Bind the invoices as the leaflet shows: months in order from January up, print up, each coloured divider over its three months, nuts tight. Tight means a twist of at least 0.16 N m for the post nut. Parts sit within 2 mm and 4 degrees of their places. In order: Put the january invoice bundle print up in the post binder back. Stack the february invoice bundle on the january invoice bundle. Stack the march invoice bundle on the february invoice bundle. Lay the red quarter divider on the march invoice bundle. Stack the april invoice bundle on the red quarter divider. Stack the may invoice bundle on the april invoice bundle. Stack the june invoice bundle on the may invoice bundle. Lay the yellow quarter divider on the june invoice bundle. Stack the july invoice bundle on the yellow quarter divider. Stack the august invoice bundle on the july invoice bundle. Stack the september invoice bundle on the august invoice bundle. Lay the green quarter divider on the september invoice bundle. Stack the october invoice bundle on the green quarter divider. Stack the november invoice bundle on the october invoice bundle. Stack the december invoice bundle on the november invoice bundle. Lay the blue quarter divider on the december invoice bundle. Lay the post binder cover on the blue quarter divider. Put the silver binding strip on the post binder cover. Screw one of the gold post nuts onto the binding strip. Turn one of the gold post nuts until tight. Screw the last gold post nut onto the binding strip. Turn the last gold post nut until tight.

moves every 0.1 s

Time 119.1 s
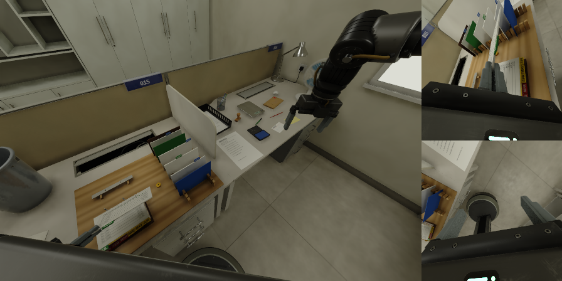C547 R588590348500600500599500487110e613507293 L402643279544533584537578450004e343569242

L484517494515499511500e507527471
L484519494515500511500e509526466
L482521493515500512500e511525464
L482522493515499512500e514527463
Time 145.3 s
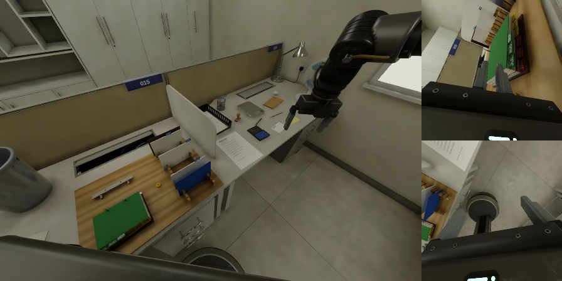C547 R588590348500600500599500487110e613507293 L384670265537513592514597481016e363597201

L499474527485500488497
L501474539485500488500e463458551
L503478545486500489500e469465563
L504481550487500490500e477472567
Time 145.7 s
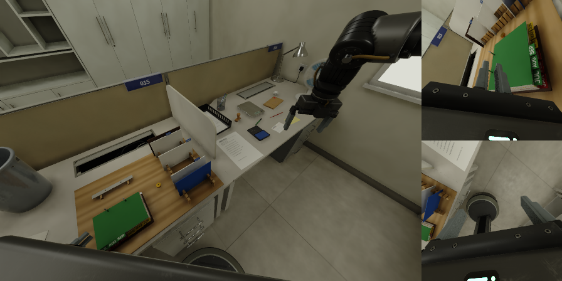C547 R588590348500600500599500487110e613507293 L384659280540526588530587460013e348579221

L504483553487500491500e484473565
L504486552488500491500e490472557
L504487552489500492500
L504489553490500492500
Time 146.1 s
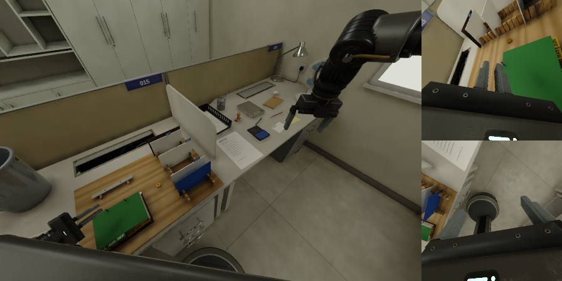C547 R588590348500600500599500487110e613507292 L386652303544536582541573446013e343567246

L505490553490500492500
L505491553489500492500
L506493555489501493500
L507495554490501493500
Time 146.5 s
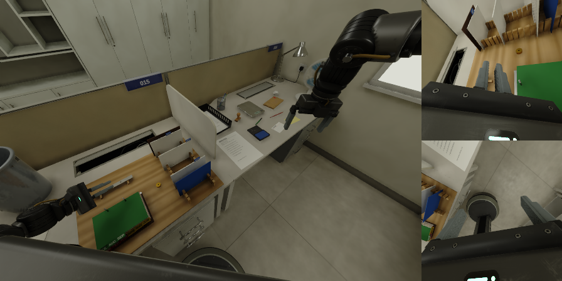C547 R588590348500600500599500487110e613507293 L389649326549543576549559435013e343560256

L507495554490500492500
L507496552489500493500
L507497552488500493500
L508498553488500492500
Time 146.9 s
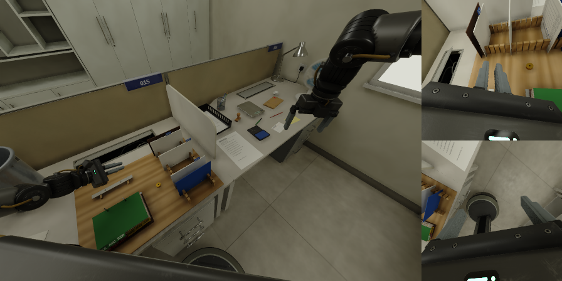C547 R588590348500600500599500487110e613507293 L392647350555548569555542427013e344572255

L510500553488500492500e520555524
L513502553487500491500e528552539
L516504551486500490500e533540553
L519506549485500490500e536524565
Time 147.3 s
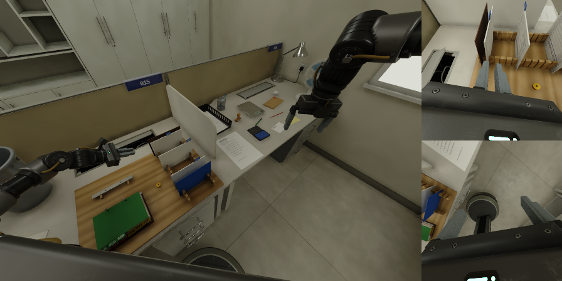C547 R588590348500600500599500487110e614507293 L397649373562551560559519422013e356594271

L521509543486500491500
L523511535490500494500
L523513526494500497500
L520515519
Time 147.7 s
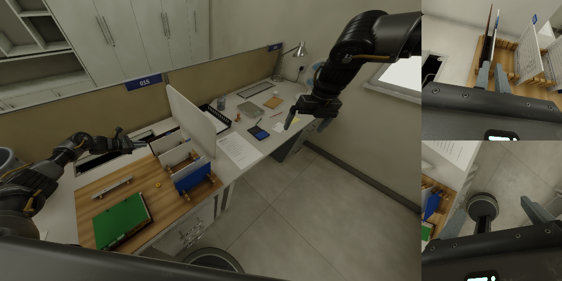C547 R588590348500600500599500487110e613507292 L407654388568553551560500420013e370597293

L518514514
L515512512
L510508508
L504504503500500500500
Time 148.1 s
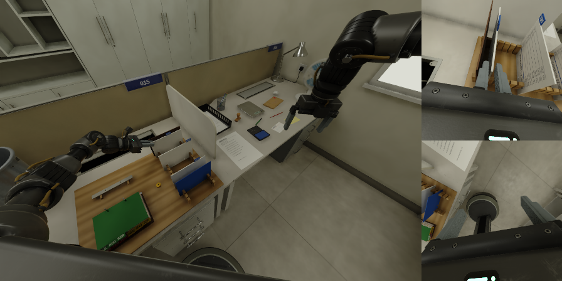C547 R588590348500600500599500487110e613507293 L414659394568553551560500420013e378599300

hold
hold
L500500500
hold
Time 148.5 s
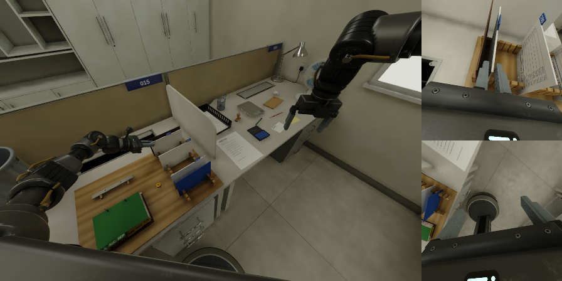C547 R588590348500600500599500487110e614507293 L414659394568553551560500420013e378599301

hold
hold
L500499500500500500487
hold
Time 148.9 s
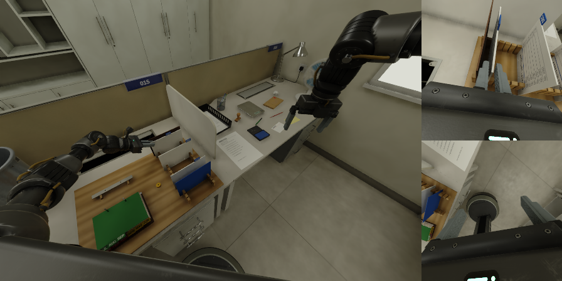C547 R588590348500600500599500487110e613507293 L414659394568553551560500420012e378599301

hold
hold
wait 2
L499499499
L493492494
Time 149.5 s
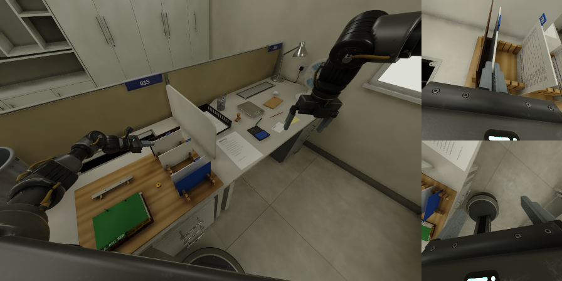C547 R588590348500600500599500487110e613507293 L414659394568553551560500420004e378599300

L486483489
L479474483
L473470479
L468468476
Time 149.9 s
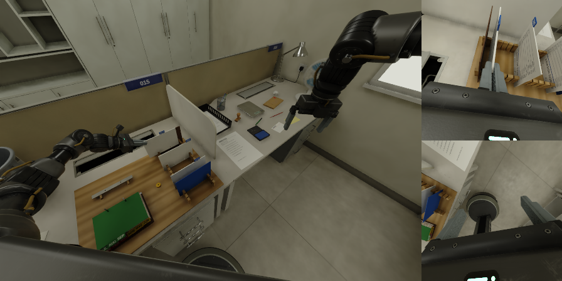C547 R588590348500600500599500487110e613507293 L405649388567554551560500420004e368595292

L466468473
L463472471
L461477470
L458483468
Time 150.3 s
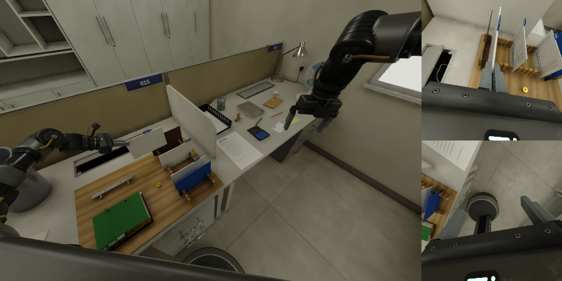C547 R588590348500600500599500487110e613507293 L391639377567553551560500420004e356587279

L457488467
L458493467501500500500
L462497468502500501500
L475499474504500503500
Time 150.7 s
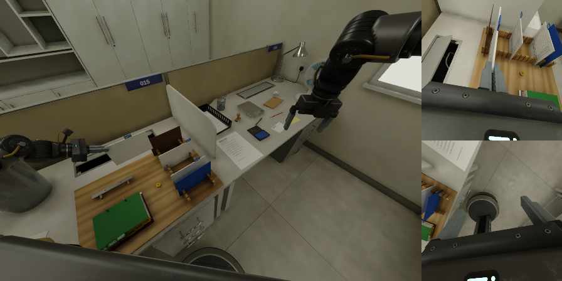C547 R588590348500600500599500487110e614507293 L371634361567553552560502420004e349578268

L490499481506500504500
L498499483507500505500
L499499483508500506500e496504470
L500500478509500506500e500516464
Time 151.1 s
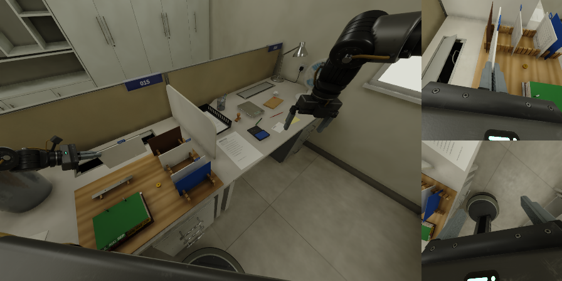C547 R588590348500600500599500487110e613507293 L368634354563553557559515421004e345576255

L499500472511500507500e503524457
L499499468512500508500e506524452
L502500461514500510500
L506502456515501511500
